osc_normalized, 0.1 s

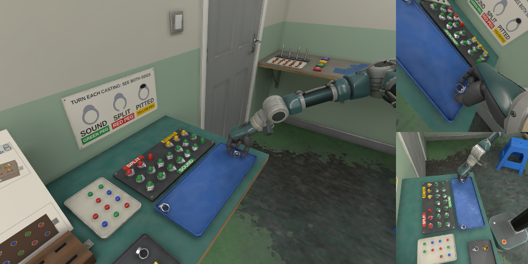R 465 -373 21, -1 1 -100, 98 18 0, 18, tips 15 24 125, 15 70 126, 6 43 74, -10 40 66, -22 39 60. Base. Camera 322 292 550, 35 -76 -55, -90 -43 1

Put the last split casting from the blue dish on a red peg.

[-0.001, 0.001, -0.006, 0.000, 0.000, 0.000, 0.62, 0.000, 0.000, 0.000, 0.000, 0.000, 0.000, 0.000, 0.000, 0.000, 0.000, 0.000, 0.000, 0.000, 0.000, 0.000, 0.000, 0.000, 0.000]
